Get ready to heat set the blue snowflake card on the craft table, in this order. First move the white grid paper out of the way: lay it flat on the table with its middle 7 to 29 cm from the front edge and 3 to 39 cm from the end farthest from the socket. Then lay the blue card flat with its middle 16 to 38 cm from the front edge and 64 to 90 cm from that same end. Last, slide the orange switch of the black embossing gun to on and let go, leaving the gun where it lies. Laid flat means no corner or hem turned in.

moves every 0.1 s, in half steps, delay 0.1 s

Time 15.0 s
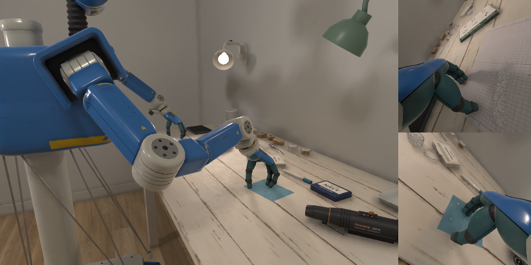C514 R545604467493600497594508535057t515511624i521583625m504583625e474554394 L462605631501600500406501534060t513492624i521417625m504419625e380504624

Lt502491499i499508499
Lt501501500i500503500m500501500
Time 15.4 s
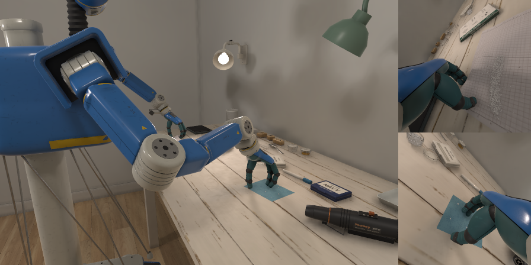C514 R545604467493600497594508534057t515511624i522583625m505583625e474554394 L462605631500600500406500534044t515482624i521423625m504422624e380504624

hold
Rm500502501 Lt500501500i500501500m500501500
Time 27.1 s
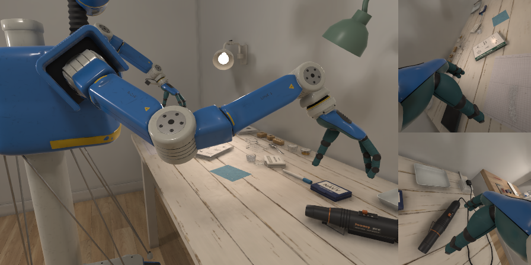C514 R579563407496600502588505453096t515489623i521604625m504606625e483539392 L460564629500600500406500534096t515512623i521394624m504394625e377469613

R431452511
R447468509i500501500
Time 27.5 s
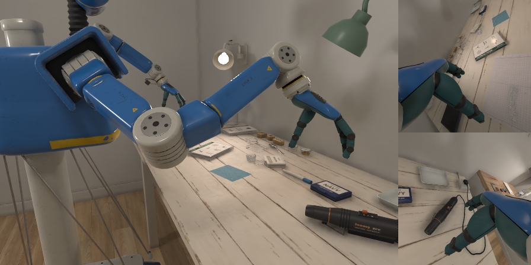C514 R566553409496600502588505454096t515488623i521606624m504606625e478538386 L460564629500600500406500534096t515512623i521394624m504394625e377469613

hold
hold
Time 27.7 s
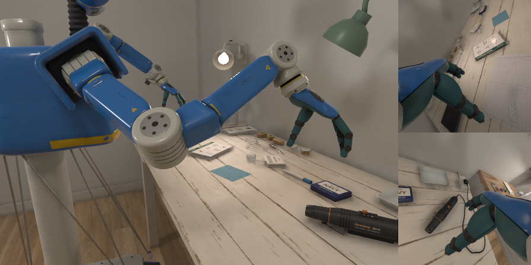C514 R565553409496600502588505453096t515488623i521606624m504606625e477538385 L460564629500600500406500534096t515512623i521394624m504394625e377469613

hold
hold
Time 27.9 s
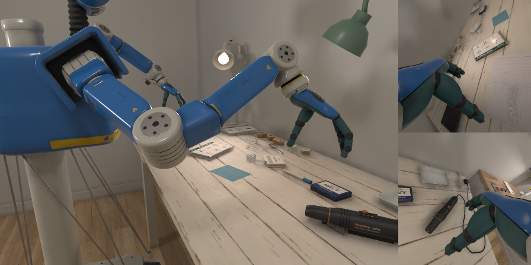C514 R566553409495600502588505453096t515488623i521606624m504606625e478538385 L460564629500600500406500534096t515512623i521394624m504394625e377469613

hold
hold
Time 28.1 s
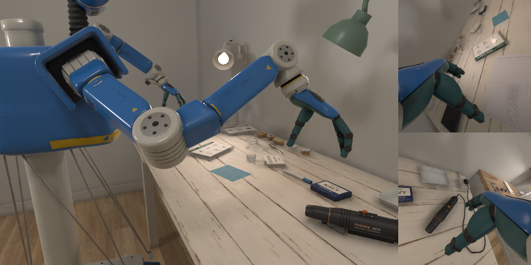C514 R565553409495600502588505453096t515488623i521606624m504606625e478538385 L460564629500600500406500534096t515512623i521394624m504394625e377469613

hold
hold
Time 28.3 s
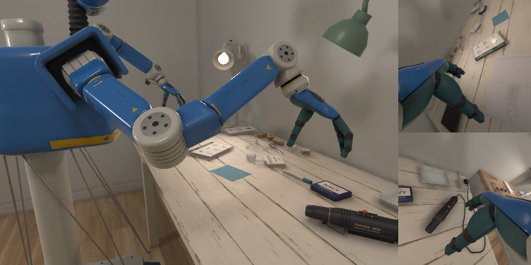C514 R566553409495600502588505453096t515488623i521606624m504606625e478538385 L460564629500600500406500534096t515512623i521394624m504394625e377469613

hold
hold
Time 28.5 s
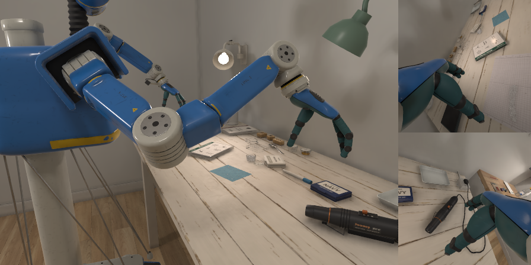C514 R566553409495600502588505453096t515488623i521606624m504606625e478538385 L460564629500600500406500534096t515512623i521394624m504394625e377469613

hold
hold
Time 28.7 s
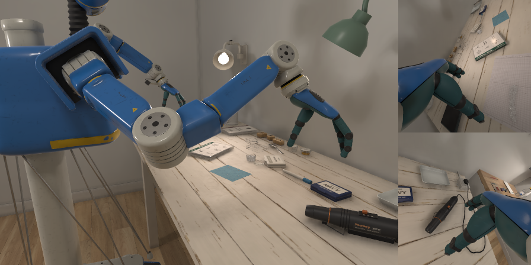C514 R566553409495600502588505453096t515488623i521606624m504606625e478538385 L460564629500600500406500534096t515512623i521394624m504394625e377469613

hold
hold
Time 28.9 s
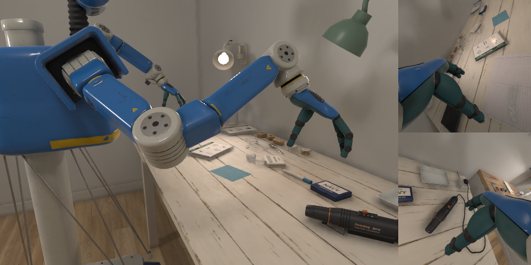C514 R566553409495600502588505453096t515488623i521606624m504606625e478538385 L460564629500600500406500534096t515512623i521394624m504394625e377469613

hold
hold
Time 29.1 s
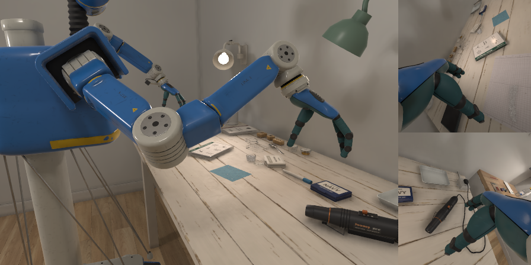C514 R566553409495600502588505453096t515488623i521606624m504606625e478538385 L460564629500600500406500534096t515512623i521394624m504394625e377469613

hold
hold
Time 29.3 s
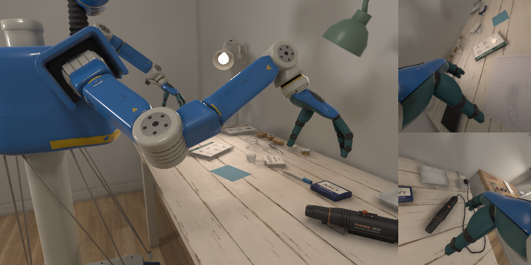C514 R566553409495600502588505453096t515488623i521606624m504606625e478538385 L460564629500600500406500534096t515512623i521394624m504394625e377469613

hold
hold
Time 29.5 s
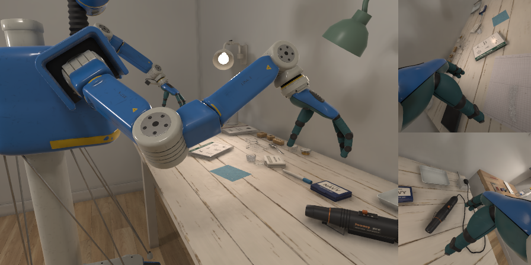C514 R566553409495600502588505453096t515488623i521606624m504606625e478538385 L460564629500600500406500534096t515512623i521394624m504394625e377469613

hold
hold
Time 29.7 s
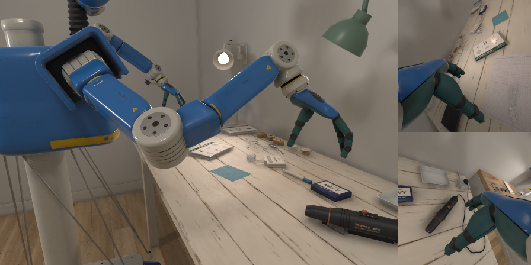C514 R566553409495600502588505453096t515488623i521606624m504606625e478538385 L460564629500600500406500534096t515512623i521394624m504394625e377469613

hold
hold
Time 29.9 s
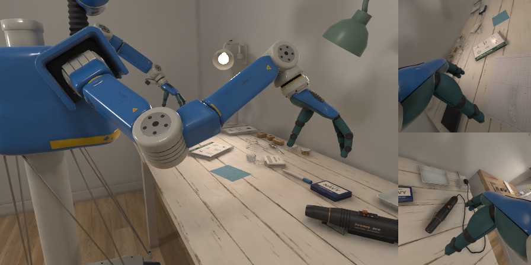C514 R566553409495600502588505453096t515488623i521606624m504606625e478538385 L460564629500600500406500534096t515512623i521394624m504394625e377469613

hold
hold
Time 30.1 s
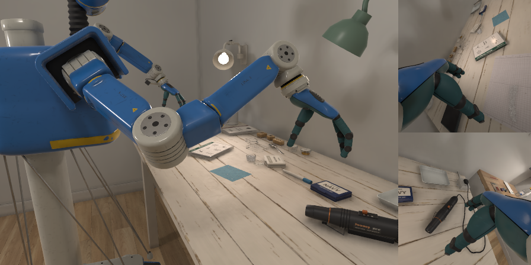C514 R566553409495600502588505453096t515488623i521606624m504606625e478538385 L460564629500600500406500534096t515512623i521394624m504394625e377469613

hold
hold
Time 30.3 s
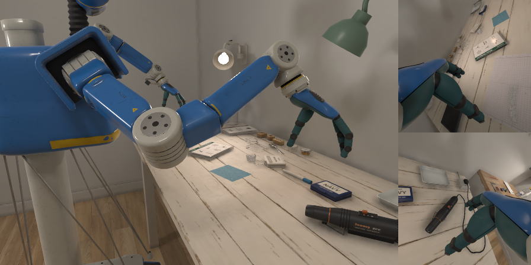C514 R566553409495600502588505453096t515488623i521606624m504606625e478538385 L460564629500600500406500534096t515512623i521394624m504394625e377469613

hold
hold
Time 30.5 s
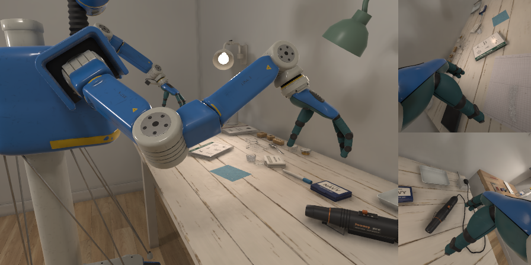C514 R566553409495600502588505453096t515488623i521606624m504606625e478538385 L460564629500600500406500534096t515512623i521394624m504394625e377469613

hold
hold
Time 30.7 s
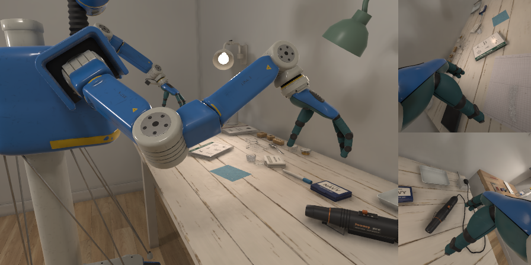C514 R566553409495600502588505453096t515488623i521606624m504606625e478538385 L460564629500600500406500534096t515512623i521394624m504394625e377469613

hold
hold
